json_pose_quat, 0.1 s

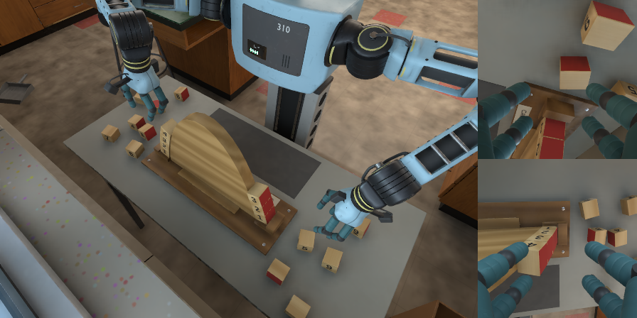R 423 -187 1022, 3 -15 -99, 0 -99 15, 51, tips 18 -34 131, 19 33 131, -19 33 131, -19 -33 131. L 346 342 877, 11 -32 -94, 93 36 -1, 50, tips 18 34 131, 19 -33 131, -19 -33 131, -19 33 131. Base. Camera 715 360 1520, -48 -38 -79, -61 79 -1
{"right": {"position": [0.423, -0.187, 1.022], "rotation": [0.076, 0.997, -0.001, 0.015], "gripper": 0.051, "thumb": [0.018, -0.034, 0.131], "index": [0.019, 0.033, 0.131], "middle": [-0.019, 0.033, 0.131], "ring": [-0.019, -0.033, 0.131]}, "left": {"position": [0.346, 0.342, 0.877], "rotation": [0.139, 0.557, 0.813, -0.102], "gripper": 0.050, "thumb": [0.018, 0.034, 0.131], "index": [0.019, -0.033, 0.131], "middle": [-0.019, -0.033, 0.131], "ring": [-0.019, 0.033, 0.131]}, "base": [0.000, 0.000, 0.000]}

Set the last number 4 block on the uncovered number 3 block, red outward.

{"right": {"position": [0.409, -0.235, 0.980], "rotation": [0.101, 0.974, 0.201, -0.006], "gripper": 0.056, "thumb": [0.018, -0.036, 0.131], "index": [0.019, 0.036, 0.131], "middle": [-0.019, 0.036, 0.131], "ring": [-0.019, -0.036, 0.131]}, "left": {"position": [0.364, 0.342, 0.854], "rotation": [0.140, 0.554, 0.815, -0.098], "gripper": 0.056, "thumb": [0.018, 0.037, 0.131], "index": [0.019, -0.036, 0.131], "middle": [-0.019, -0.036, 0.131], "ring": [-0.019, 0.036, 0.131]}, "base": [0.000, 0.000, 0.001]}
